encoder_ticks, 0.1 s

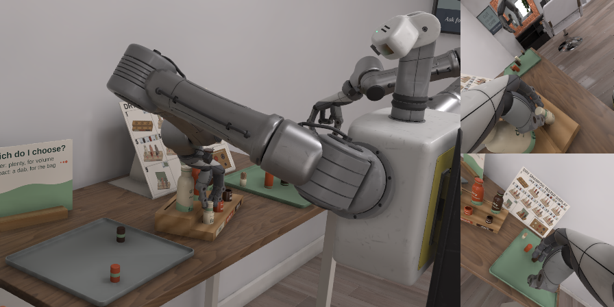R joints 59 127 -70 138 80 -36 41, 446 -502 1051, 0 0 -100, 100 1 0, 37, tips 14 24 134, 26 77 136, 7 78 136, -11 44 71. L joints 104 36 -104 107 114 -22 -18, 558 -89 922, 1 -2 -100, 6 100 -2, 11, tips 16 -37 134, 26 -66 135, 6 -63 135, -11 -46 60. Torso joints 679. Base. Camera -295 1131 1497, 52 -80 -28, -82 -56 7
2723,3495,1248,3619,2963,1635,2511,37,14,24,134,26,77,136,7,78,136,-11,44,71,3231,2455,859,3263,3340,1794,1841,11,16,-37,134,26,-66,135,6,-63,135,-11,-46,60,679,0,0,2048

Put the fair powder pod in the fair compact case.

2723,3495,1248,3619,2963,1635,2511,37,14,24,134,26,78,136,8,78,136,-11,44,71,3225,2449,848,3262,3328,1807,1846,0,15,-47,131,24,-58,133,6,-59,133,-11,-46,61,679,0,0,2048
